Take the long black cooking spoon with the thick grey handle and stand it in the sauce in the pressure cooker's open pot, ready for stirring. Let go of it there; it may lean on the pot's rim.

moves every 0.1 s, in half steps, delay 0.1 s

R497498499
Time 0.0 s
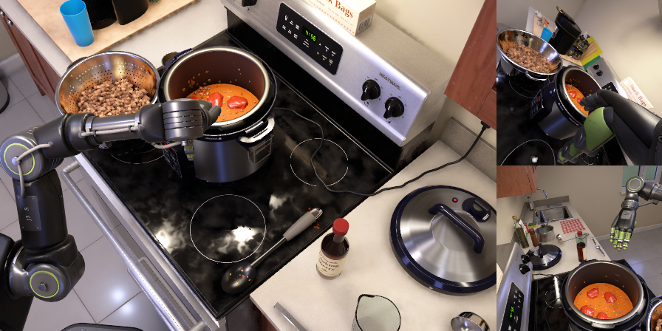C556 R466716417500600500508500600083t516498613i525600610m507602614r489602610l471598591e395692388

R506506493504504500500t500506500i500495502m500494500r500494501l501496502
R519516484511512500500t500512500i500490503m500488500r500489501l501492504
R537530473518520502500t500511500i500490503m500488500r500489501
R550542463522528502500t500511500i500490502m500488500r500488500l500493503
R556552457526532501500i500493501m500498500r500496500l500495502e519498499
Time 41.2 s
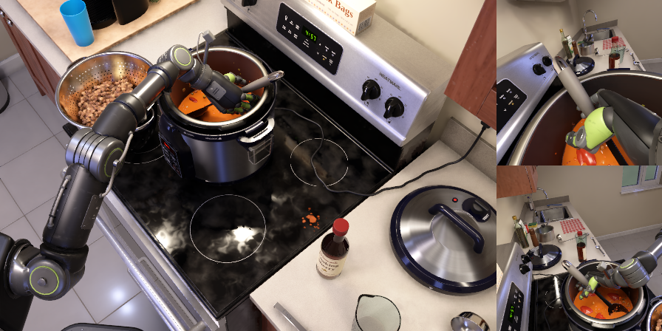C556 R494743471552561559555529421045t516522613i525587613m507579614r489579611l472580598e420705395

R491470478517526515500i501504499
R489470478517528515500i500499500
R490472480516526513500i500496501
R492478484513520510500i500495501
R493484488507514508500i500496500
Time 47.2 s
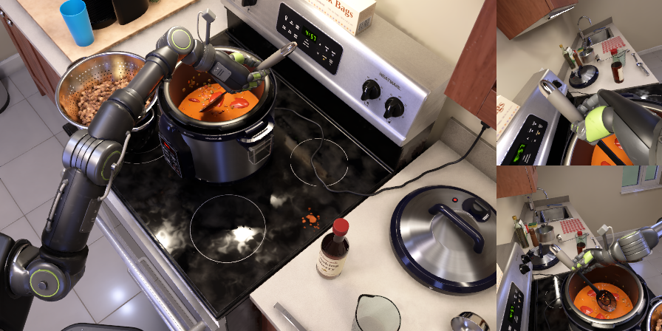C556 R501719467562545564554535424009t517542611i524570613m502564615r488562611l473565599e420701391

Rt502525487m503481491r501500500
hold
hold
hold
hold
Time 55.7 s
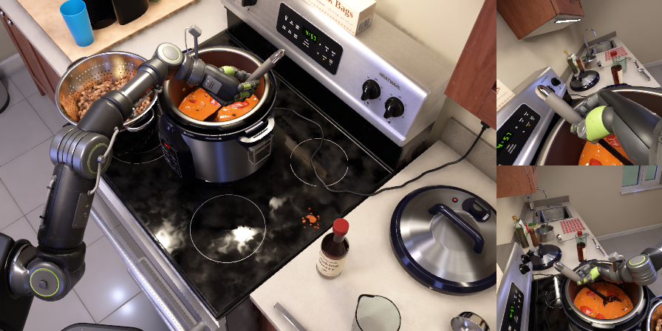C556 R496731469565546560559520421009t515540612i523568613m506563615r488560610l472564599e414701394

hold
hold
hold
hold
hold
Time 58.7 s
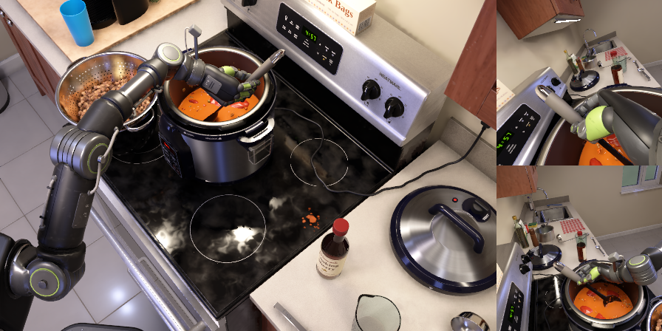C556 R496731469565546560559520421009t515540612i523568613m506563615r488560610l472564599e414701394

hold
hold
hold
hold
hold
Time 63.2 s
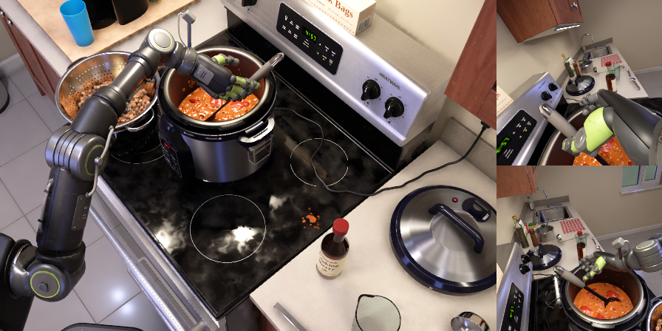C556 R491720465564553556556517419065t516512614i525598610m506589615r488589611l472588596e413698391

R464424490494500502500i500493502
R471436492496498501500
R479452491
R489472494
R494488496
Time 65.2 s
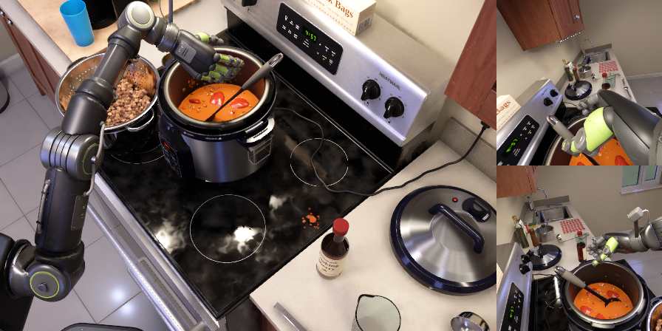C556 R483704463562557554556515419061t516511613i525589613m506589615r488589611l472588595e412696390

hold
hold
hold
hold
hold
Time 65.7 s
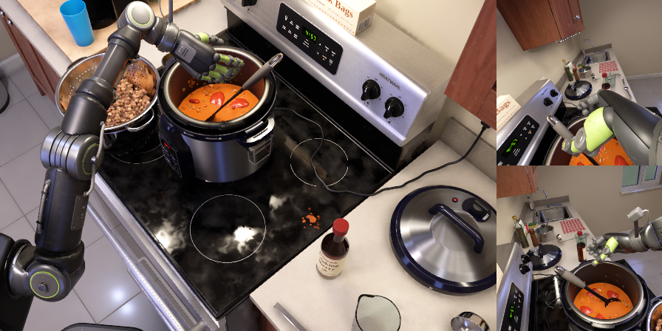C556 R483704463562557554556516419061t516511613i525589613m506589615r488589611l472588595e412696390

hold
hold
hold
hold
hold
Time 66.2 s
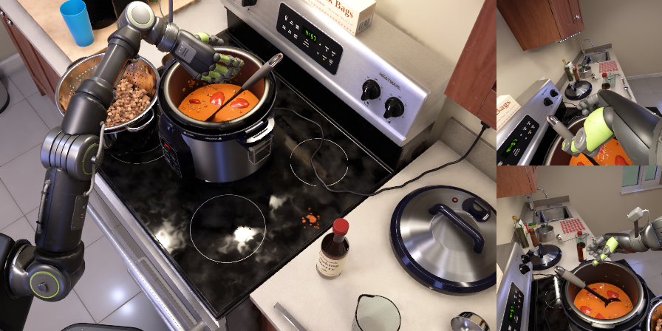C556 R483704463562557554556515419061t516511613i525589613m506589615r488589611l472588595e412696390

hold
hold
hold
hold
hold
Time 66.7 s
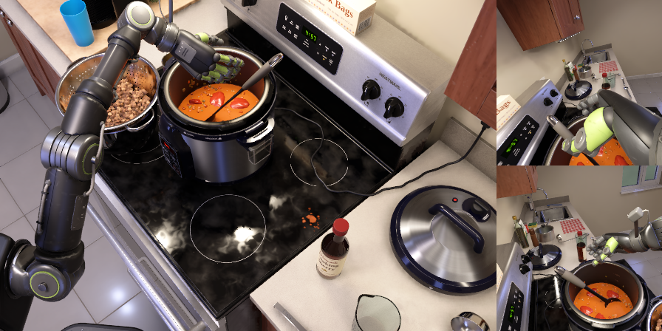C556 R483704463562557554556515419061t516511613i525589613m506589615r488589611l472588595e412696390

hold
hold
hold
hold
hold
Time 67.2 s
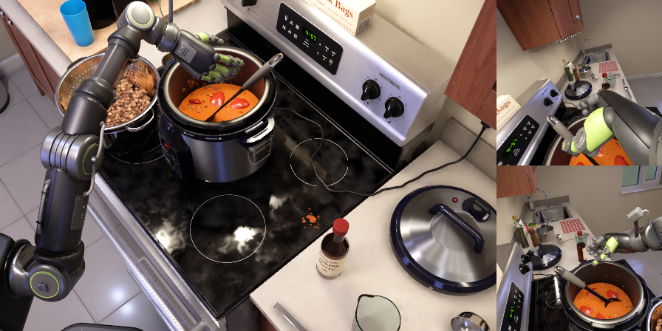C556 R483704463562557554556515419061t516511613i525589613m506589615r488589611l472588595e412696390

hold
hold
hold
hold
hold
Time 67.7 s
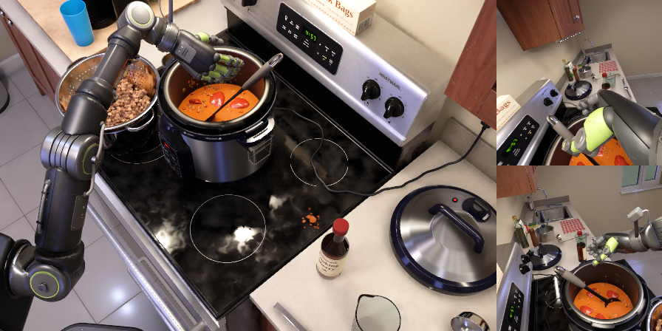C556 R483704463562557554556515419061t516511613i525589613m506589615r488589611l472588595e412696390

done
